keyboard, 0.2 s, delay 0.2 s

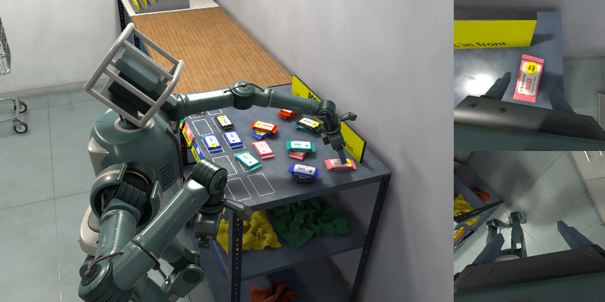R -34 815 753, -1 100 0, -15 0 -99, 110. L 436 1008 1387, 39 92 2, 6 0 -100, 73. Base. Camera 1065, 0 58 81, 100 -1 0

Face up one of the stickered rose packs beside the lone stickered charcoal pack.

L> f23 s1
